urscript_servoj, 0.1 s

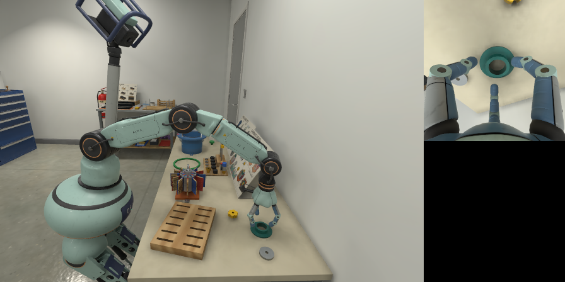R joints 14 54 57 3 61 -46, 615 -150 56, -1 2 -100, 86 51 0, 68, tips 0 -42 146, 36 21 146, -36 21 146. Torso joints 247. Base. Camera 352 -807 612, 7 94 -33, 100 -6 5
servoj([0.2360, 0.9412, 0.9983, 0.0578, 1.0642, -0.8023])
rq_move(132)
set_thumb([0.000, -0.042, 0.146])
set_index([0.036, 0.021, 0.146])
set_middle([-0.036, 0.021, 0.146])
set_torso([0.247])
set_base([0.000, 0.000, 0.0000])

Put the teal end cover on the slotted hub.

servoj([0.2207, 0.9701, 0.9585, 0.0475, 1.0549, -0.7765])
set_index([0.037, 0.021, 0.146])
set_middle([-0.037, 0.021, 0.146])
